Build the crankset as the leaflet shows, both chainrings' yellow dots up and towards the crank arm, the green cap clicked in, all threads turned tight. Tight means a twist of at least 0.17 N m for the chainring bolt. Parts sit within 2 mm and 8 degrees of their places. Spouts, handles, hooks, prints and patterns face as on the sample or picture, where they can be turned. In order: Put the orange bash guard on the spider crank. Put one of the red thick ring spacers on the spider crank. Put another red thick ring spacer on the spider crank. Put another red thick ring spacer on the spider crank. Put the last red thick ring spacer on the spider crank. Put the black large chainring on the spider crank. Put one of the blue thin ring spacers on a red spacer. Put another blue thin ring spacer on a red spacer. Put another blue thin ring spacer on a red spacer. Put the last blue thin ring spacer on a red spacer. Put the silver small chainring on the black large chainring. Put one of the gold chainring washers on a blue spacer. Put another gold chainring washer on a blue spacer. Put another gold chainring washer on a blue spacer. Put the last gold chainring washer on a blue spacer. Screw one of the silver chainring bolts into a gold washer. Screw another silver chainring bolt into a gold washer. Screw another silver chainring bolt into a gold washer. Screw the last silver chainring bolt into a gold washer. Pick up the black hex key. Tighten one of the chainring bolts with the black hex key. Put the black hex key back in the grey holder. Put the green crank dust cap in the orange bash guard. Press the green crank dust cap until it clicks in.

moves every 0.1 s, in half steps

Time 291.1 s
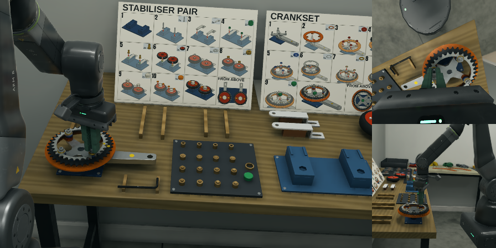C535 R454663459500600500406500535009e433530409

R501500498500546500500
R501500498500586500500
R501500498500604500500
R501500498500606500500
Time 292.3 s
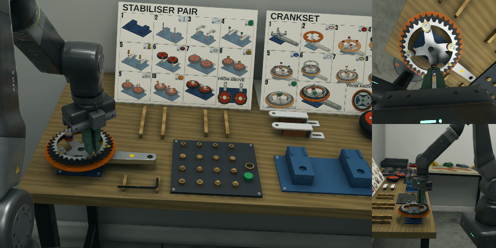C535 R454663459500600500583500556009e433530409

R501500498500606500500
R501500498500608500500
R501500498500608500500
R501500498500608500500
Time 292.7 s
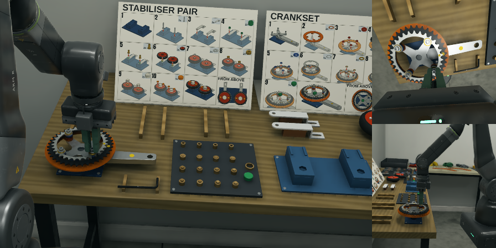C535 R454663459500600500597500477009e433530409

R501500498500608500500
R501500498500606500500
R501500498500606500500
R501500498500608500500
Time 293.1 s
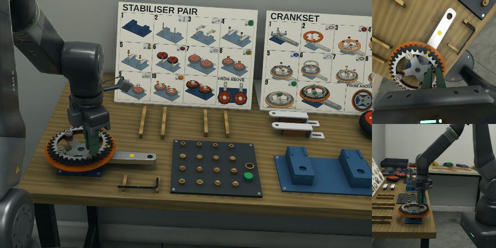C535 R454663459500600500558500419009e433530409

R501500498500608500500
R501500498500608500500
R501500498500608500500
R501500498500608500500
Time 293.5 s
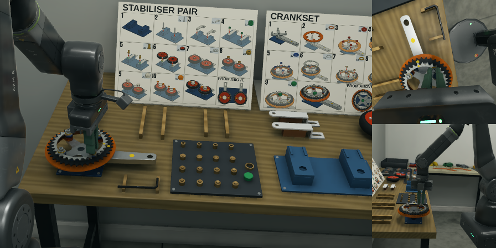C535 R454663459500600500470500405009e433530410

R501500498500606500500
R501500498500606500500
R501500498500608500500
R501500498500600500500
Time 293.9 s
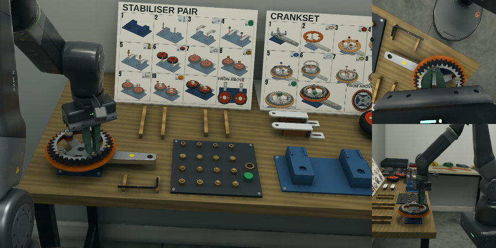C535 R454664459500600500410500457009e433530410

R501500498500562500500
hold
R501500498501504498500
hold
